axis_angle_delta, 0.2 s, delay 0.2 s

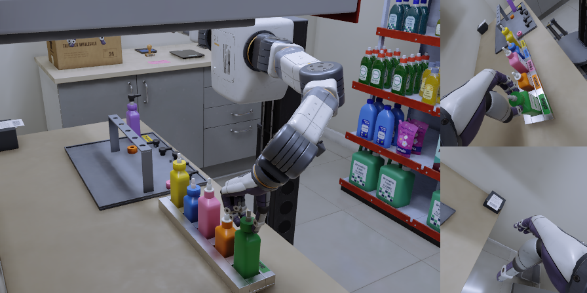R 492 -434 325, 0 0 -100, 100 0 0, 96, tips 15 -12 123, 21 106 124, 4 106 125, -13 107 122, -28 104 102. L 399 672 145, 0 0 -100, -28 96 0, 24, tips 15 -27 124, 24 -67 125, 6 -65 125, -10 -43 56, -22 -42 51. Base. Camera 792 1346 640, -40 -83 -39, -90 43 1

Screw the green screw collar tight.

right position: 0.0 0.0 0.0; thumb: 0.0 0.0 0.0
left position: 0.0 0.0 0.0; rotation: 0.00 0.00 1.00 21.3; gripper: 3.7; thumb: 0.0 0.7 0.0; index: 0.0 -0.7 0.0; middle: 0.0 -0.8 0.0; ring: 0.0 0.0 0.1; little: 0.1 0.1 0.1
base: 0.0 0.0 0.0
